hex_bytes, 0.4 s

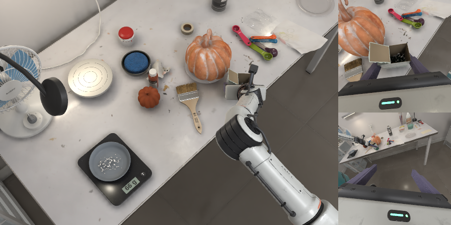R 1023 943 401, -66 51 55, 75 41 52, 128. L 244 1186 704, 2 78 63, 100 0 -4, 86. Camera 1987, -1 89 45, 100 1 0

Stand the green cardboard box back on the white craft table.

8008008008008008000007FA80680C8008008001BA
